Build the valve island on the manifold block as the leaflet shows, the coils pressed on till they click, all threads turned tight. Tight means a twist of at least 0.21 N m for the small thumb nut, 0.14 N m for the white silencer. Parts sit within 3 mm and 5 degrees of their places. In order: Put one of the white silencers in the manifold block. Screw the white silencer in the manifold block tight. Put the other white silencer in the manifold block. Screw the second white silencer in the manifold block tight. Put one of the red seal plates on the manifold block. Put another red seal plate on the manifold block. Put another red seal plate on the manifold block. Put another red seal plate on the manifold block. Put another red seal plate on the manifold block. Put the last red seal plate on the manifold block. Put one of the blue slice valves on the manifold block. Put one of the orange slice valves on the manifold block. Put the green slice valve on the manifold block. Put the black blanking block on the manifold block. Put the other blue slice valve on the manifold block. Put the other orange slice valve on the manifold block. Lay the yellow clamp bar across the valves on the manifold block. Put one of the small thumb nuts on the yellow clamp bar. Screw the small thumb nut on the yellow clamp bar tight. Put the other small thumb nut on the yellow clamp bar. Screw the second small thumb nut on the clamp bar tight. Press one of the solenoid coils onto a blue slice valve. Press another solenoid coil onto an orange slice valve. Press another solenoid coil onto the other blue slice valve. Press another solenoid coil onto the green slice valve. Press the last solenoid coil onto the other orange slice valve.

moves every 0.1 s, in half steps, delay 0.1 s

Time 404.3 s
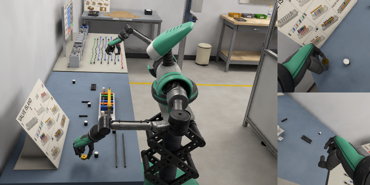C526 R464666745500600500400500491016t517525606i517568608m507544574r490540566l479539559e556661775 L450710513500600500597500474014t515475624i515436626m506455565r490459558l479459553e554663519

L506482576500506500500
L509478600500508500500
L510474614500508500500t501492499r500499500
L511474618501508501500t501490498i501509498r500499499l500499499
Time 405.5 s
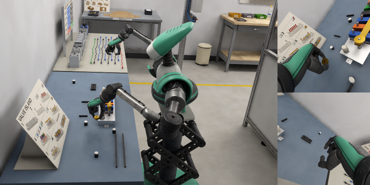C526 R464666745500600500400500491016t517525606i517568608m507544574r490540566l479539559e556662775 L457695582500600499591500460013t515473624i515436626m506455563r490457556l478458551e545667520

L511474621503508500500
L511474621500508500500
L511476621500508500500
L510478623500508500500e401506564
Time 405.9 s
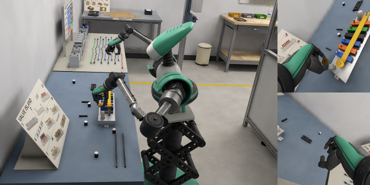C526 R464666745500600500400500491016t517525606i517568608m507544574r490540566l479539559e556661775 L459690607500600500589500455013t515473624i515436626m506455563r490457556l478458551e526674528

L510484623500508500500
L512492624500508500500t501488497i502513496
L512496624501508501500t500493499i501508498
L513496623501508501500t500494499i501507498m500500501
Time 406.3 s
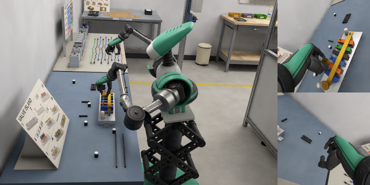C526 R464666745500600500400500491016t517525606i517568608m507544574r490540566l479539559e556661776 L462687633500600500586500450013t515474624i515436626m506455563r490457556l478458551e506675544

L513496623500508500500t500493498r500500501l501500501
L511496621500508500500t501490498i501509498
L509496609501508501500t501489497i502510497l501500500e460482588
L507500590501506501500t501488497i502512497m500500499r500500499l500500499
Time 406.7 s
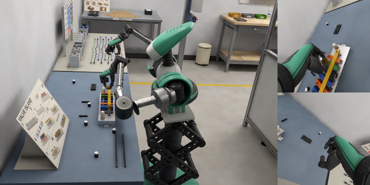C526 R464667745500600500400500491016t517525606i517568608m507544574r490540566l479539559e556661776 L464686659501600500583499444014t515474624i515436626m506455564r490457557l479458552e492674565

L506508562501504501500t501487497i502514496
L505514537t501486496i502515495
L501510517501502501500t501488497i502513496
L500504506t501492498i501508498
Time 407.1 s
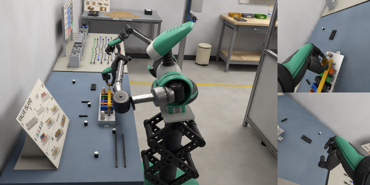C526 R464667745500600500400500491016t517525606i517568608m507544574r490540566l479539559e556661776 L466688671500600500582500442013t515474624i515436625m506455563r490457556l478458551e488672577

L500502500t501493499i501506499m500500501
Lr500500501l500500501
Lm500500502
hold
hold
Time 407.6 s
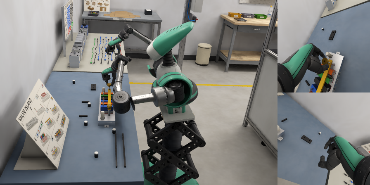C526 R464667745500600500400500491016t517525606i517568608m507544574r490540566l479539559e556661775 L466689672500600500581500442014t515474624i515435626m507456564r490458557l478458552e488672577

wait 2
L501502501
L500504503
L500508503
L501508501
L500508500
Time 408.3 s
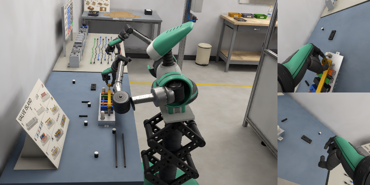C526 R464667745500600500400500491016t517525606i517568608m507544574r490540566l479539559e556661775 L466690672500600500581500442014t515474624i515435626m507456565r490458557l478458552e488673578

L500508500
L500508500
L500508500
L500508500
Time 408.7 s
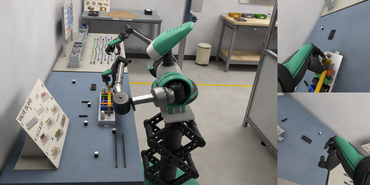C526 R464666745500600500400500491016t517525606i517568608m507544574r490540566l479539559e556661775 L466692672500600500581500442014t515474624i515435626m507456565r490458557l478458552e489674577

L500508500
L500508500
L500508500
L500508500
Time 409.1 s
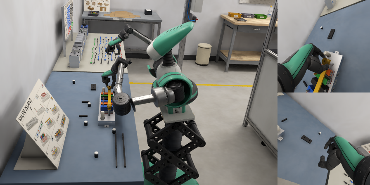C526 R464666745500600500400500491016t517525606i517568608m507544574r490540566l479539559e556661775 L466694672500600500581500442014t515474624i516436626m507456565r490458557l478458552e489675577

L500508500
L500498500t501490498i501509498
Lm500500499
Lr499500499l501500499
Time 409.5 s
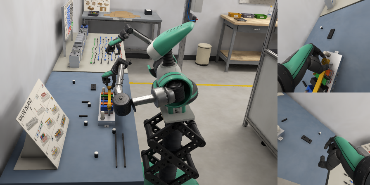C526 R465666745500600500400500491016t517525606i517568608m507544574r490540566l479539559e556661775 L466694672500600500581500442013t515474624i516436626m507456565r490458557l478458552e489675577

Lr499499499
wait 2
Li502510497m500500501r500501501l500500501
Lt500503500i500497500m500500502r500501502
Lt500505500i500495500m500500503r500501502l500501502
Li499496500m500500503r500500502l501501502
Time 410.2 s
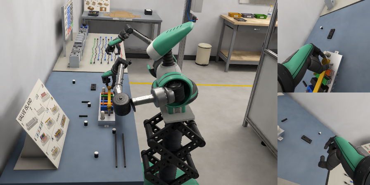C526 R464666745500600500400500491016t517525606i517568608m507544574r490540566l479539559e556661775 L466694672500600500581500442014t516475625i516436626m507456565r490458557l478458552e489675577

Lt501502500i498498500r500500502
Lt502501500m500500502r500500502l501500502
Lt502499500
Lt501495499i501505499m500500502r500500501
Lt500487498i502513498r500500501l500500501
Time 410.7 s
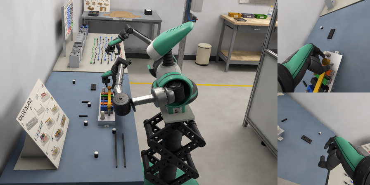C526 R464667745500600500400500491016t517525606i517568608m507544574r490540566l479539559e556661775 L466694672500600500581500442020t517479625i514432626m507456568r490458560l479459555e489675577

Lt500482496i503519496
Lt496484497i502517496
Li503516495m500500501r500500501
Lt496484496
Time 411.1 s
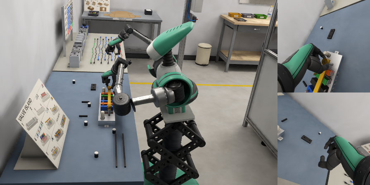C526 R464667745500600500400500491016t517525606i517568608m507544574r490540566l479539559e556661775 L466694672500600500581500442012t517473624i515437626m507456569r490458561l478459556e489675577

Lt496483496i504517495
Lt496482496i504517494
Lt497481496i504517494
Lt498480496i502518494
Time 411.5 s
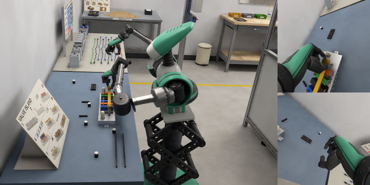C526 R465666745500600500400500491016t517525606i517568608m507544574r490540566l479539559e556661776 L466694672500600500581500442011t512473625i520438626m507456570r490458562l478459556e489675577

Lt500479497i500517495l501500501
Li498516495
Lt495496499i504501500
Lt494499499i505497500
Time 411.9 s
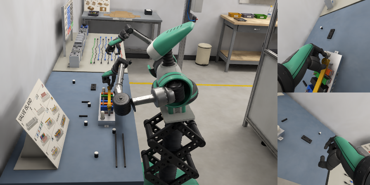C526 R465666745500600500400500491016t517525606i517568608m507544574r490540566l479539559e556661775 L466694672500600500581500442005t504470625i527444626m507456570r490458562l479459557e489675577

Lt495500499i505496500
Lt499503500i501494501
L500500500t507507500i493492500
Lt515508500i486492500
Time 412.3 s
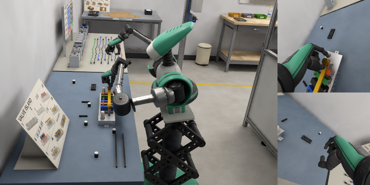C526 R464667745500600500400500491016t517525606i517568608m507544574r490540566l479539559e556661775 L466694672500600500581500442008t498471624i532440626m507456570r490458562l479459557e489675577

Lt517506500i485494500
Lt511500500i490500500
Lt505491498i497509498
Lt501483497i501517497
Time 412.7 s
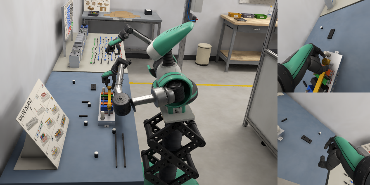C526 R464666745500600500400500491016t517525606i517568608m507544574r490540566l479539559e556661775 L466694672500600500581500442019t516478625i516432626m507456570r490458562l479459557e489675577

Lt501482496i503518496
Lt497484496
Lt496484496i503517495
Li504517494
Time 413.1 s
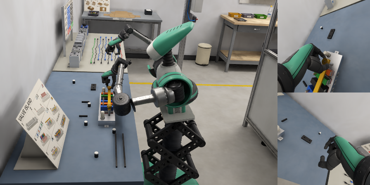C526 R464666745500600500400500491016t517525606i517568608m507544574r490540566l479539559e556661775 L466694672500600500581500442012t516473624i516436626m507456570r490458562l479459557e489675577

Lt496482496i504518494
Lt497481496i504518494
Lt499480496i502518494
Lt501479496i500518494
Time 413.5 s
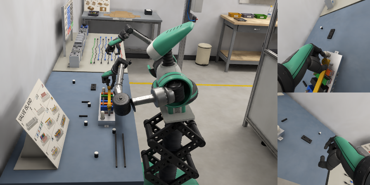C526 R464666745500600500400500491016t517525606i517568608m507544574r490540566l479539559e556661775 L466694672500600500581500442011t509473625i522439626m507456570r490458562l479459557e489675577

Lt503480497
Lt505480497i496516495
Lt497499500i504499500
Lt495501500i505496500
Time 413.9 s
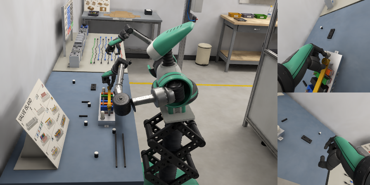C526 R465666745500600500400500491016t517525606i517568608m507544574r490540566l479539559e556661775 L466694672500600500581500442004t502469625i528444626m507456570r490458562l479459557e489675577

Lt498503500i503494500
Lt504506500i497492501
Lt512508500i488492501
Lt517507500i484493500
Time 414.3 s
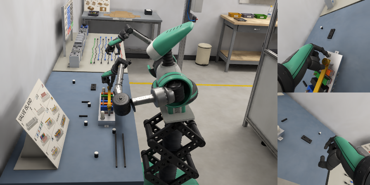C526 R464667745500600500400500491016t517525606i517568608m507544574r490540566l479539559e556661775 L465694672500600500581500442010t499472625i531438626m507456570r490458562l479459557e489675577

Lt514503500i488498500
Lt508495499i495506499
Lt502486497i500515497
Lt501482496i502518495
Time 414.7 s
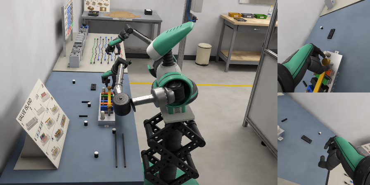C526 R464666745500600500400500491016t517525606i517568608m507544574r490540566l479539559e556661775 L466694672500600500581500442017t517477625i516434626m507456570r490458562l479459557e489675577

Lt497484496i503516495
Lt497484496i503516495
Lt496483496i503516495
Lt497482496i503517495
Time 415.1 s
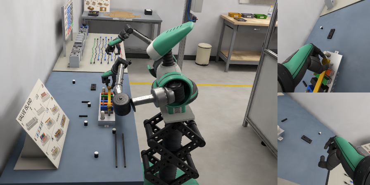C526 R464666745500600500400500491016t517525606i517568608m507544574r490540566l479539559e556661775 L466694672500600500581500442012t515474624i516437626m507456570r490458562l479459557e489675577

Lt497481496i504517494
Lt498480496i504517494
Lt499479496i502518494
Lt502479497
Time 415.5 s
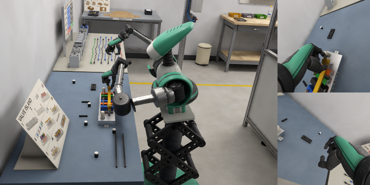C526 R465666745500600500400500491016t517525606i517568608m507544574r490540566l479539559e556661775 L466694672500600500581500442010t508473625i523439626m507456570r490458562l479459557e489675577

Lt504479497i497516495
Lt497497500i504500501
Lt495500500i506497501
Li505496500
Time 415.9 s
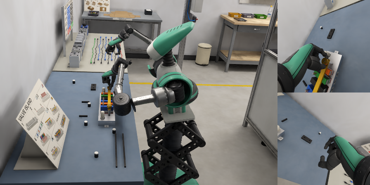C526 R465666745500600500400500491016t517525606i517568608m507544574r490540566l479539559e556661775 L466694672500600500581500442005t501469625i528444626m507456570r490458562l479459557e489675577

Lt501503499i500493500
Lt509507500i491492500
Lt516508500i485492500
Lt516505500i485495500
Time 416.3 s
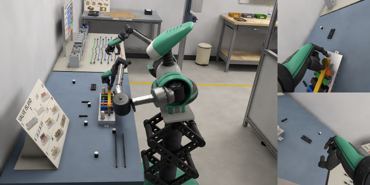C526 R464667745500600500400500491016t517525606i517568608m507544574r490540566l479539559e556661775 L465694672500600500581500442012t501473625i529436626m507456570r490458562l479459557e489675577

Lt510498499i492502499
Lt504489498i498511498
Lt501483496i502518496
Lt497483496i503517496
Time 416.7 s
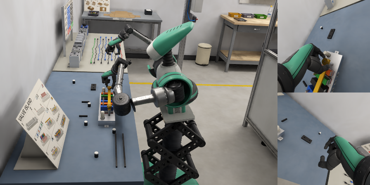C526 R464667745500600500400500491016t517525606i517568608m507544574r490540566l479539559e556661775 L466694672500600500581500442015t517475624i515436625m507456570r490458562l479459557e489675577

hold
Lt496483496i503516495
Li503516495
Lt497481496i504517494
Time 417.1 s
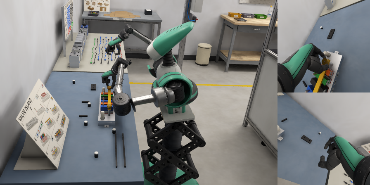C526 R464667745500600500400500491016t517525606i517568608m507544574r490540566l479539559e556661776 L466694672500600500581500442012t514474624i517438626m507456570r490458562l479459557e489675577

Lt498480496
Lt499479496i502517494
L499500499i500517495
Lt502479497i499517495
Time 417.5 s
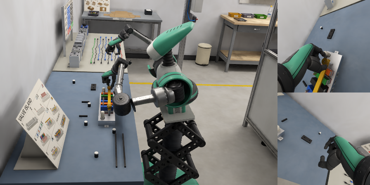C526 R465666745500600500400500491016t517525606i517568608m507544574r490540566l479539559e556661775 L466694672500600500581500442009t507472625i524440626m507456570r490458562l479459557e489675577

Lt495496500i504502501
Lt495499500i505498500
Lt495500499i505496500
Lt499502500i502495500
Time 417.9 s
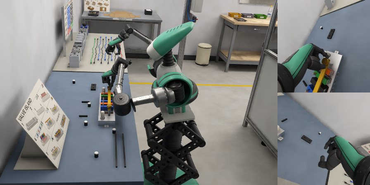C526 R465666745500600500400500491016t517525606i517568608m507544574r490540566l479539559e556661775 L466694672500600500581500442006t501470625i530443626m507456570r490458562l479459557e489675577

Lt506506500i495492500
Lt513508500i487492500
Lt516507500i484494500
Lt512502499i489499500
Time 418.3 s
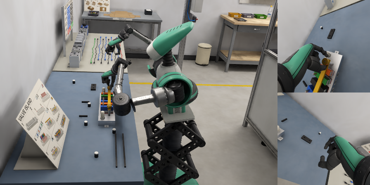C526 R464667745500600500400500491016t517525606i517568608m507544574r490540566l479539559e556661775 L466694672500600500581500442015t505475625i526434626m507456570r490458562l479459557e489675577

Lt506493498i495508498
Lt502484497i501516497
Lt501482496i503518495
Lt497484497
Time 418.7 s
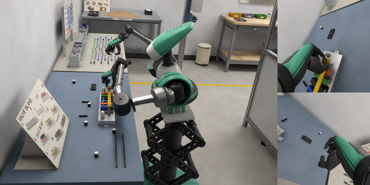C526 R464667745500600500400500491016t517525606i517568608m507544574r490540566l479539559e556661775 L466694672500600500581500442013t517474624i515436626m507456570r490458562l479459557e489675577

Lt496484496i503517495
Lt496484496i503517495
Lt497483496i504517495
Lt497482496i504518494
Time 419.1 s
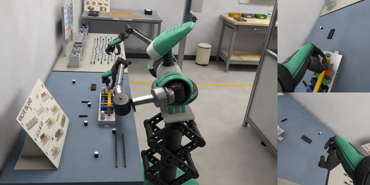C526 R464666745500600500400500491016t517525606i517568608m507544574r490540566l479539559e556661775 L466694672500600500581500442012t514473624i517437626m507456570r490458562l479459557e489675577

Lt497480496
Lt499480496i500517494
Lt501480497i498517495
Lt503480497
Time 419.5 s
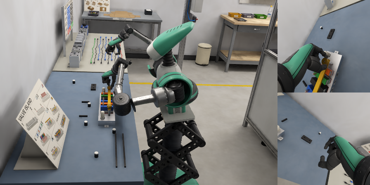C526 R465666745500600500400500491016t517525606i517568608m507544574r490540566l479539559e556661775 L466694672500600500581500442008t506471625i525441626m507456570r490458562l479459557e489675577

Lt495497500i504499501
Lt494500499i506496500
Lt495501499
Lt502505500i499493500
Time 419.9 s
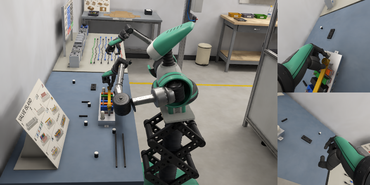C526 R465666745500600500400500491016t517525606i517568608m507544574r490540566l479539559e556661775 L466694672500600500581500442006t500470625i530442626m507456570r490458562l479459557e489675577

L500500500t510508500i490492500
Lt516508500i484492500
Lt514504500i486497500
Lt509496499i493504499
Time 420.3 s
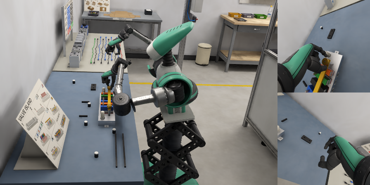C526 R464666745500600500400500491016t517525606i517568608m507544574r490540566l479539559e556661775 L466694672500600500581500442017t508477625i522433626m507456570r490458562l479459557e489675577

Lt504487498i499513498
Lt501482496i502518496
Lt497484496i503517495
Li503517495
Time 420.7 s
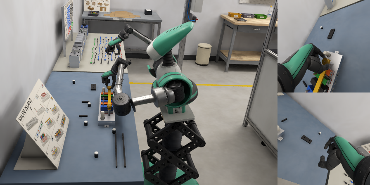C526 R464667745500600500400500491016t517525606i517568608m507544574r490540566l479539559e556661775 L466694672500600500581500442013t517474624i515436626m507456570r490458562l479459557e489675577

Lt496484496i503517495
Lt497483496i503517494
Lt497481496i504517494
Lt498480496i504518494
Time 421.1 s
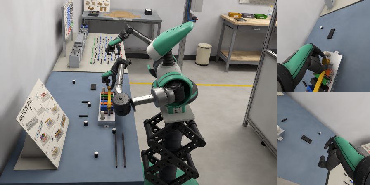C526 R464667745500600500400500491016t517525606i517568608m507544574r490540566l479539559e556661776 L466694672500600500581500442012t512473624i517437626m507456570r490458562l479459557e489675577

Lt500479497i503518495
Lt502479497
Li498517495
Lt497497500i504501500
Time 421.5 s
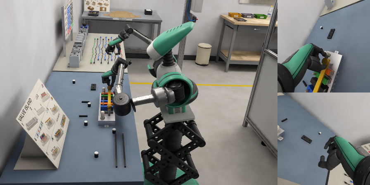C526 R465666745500600500400500491016t517525606i517568608m507544574r490540566l479539559e556661775 L466694672500600500581500442006t504470625i526442626m507456570r490458562l479459557e489675577

Lt496500500i505498500
Lt496501500i505496500
Lt500503499i500495500
Lt507507500i493492500
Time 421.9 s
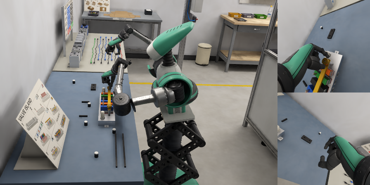C526 R464667745500600500400500491016t517525606i517568608m507544574r490540566l479539559e556661775 L466694672500600500581500442006t498470625i532441626m507456570r490458562l479459557e489675577

Lt515508500i486492500
Lt517507500i485494500
Lt511500499i490501500
Lt505491498i497510498
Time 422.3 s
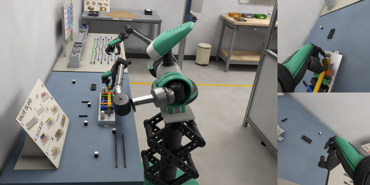C526 R464666745500600500400500491016t517525606i517568608m507544574r490540566l479539559e556661775 L466694672500600500581500442019t512477625i519432626m507456570r490458562l479459557e489675577

Lt501483497i501517497
Lt501482496i503517495
Lt497484496i503516495
Li503516495
